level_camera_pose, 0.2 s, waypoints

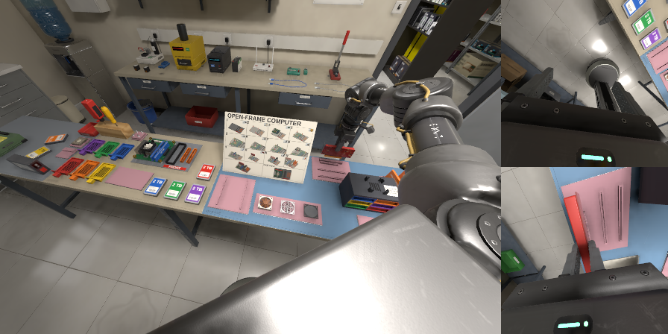R 431 572 607, 0 100 0, -20 0 -98, 17. L -550 260 157, 0 100 0, 92 0 39, 110. Base. Camera 698, 0 77 64, 100 0 0
R608643402500600500480500402017 L363565289500600500592500539110 B500500500

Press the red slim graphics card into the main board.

R605633399500600500480500402000 L362565289500600500592500539110
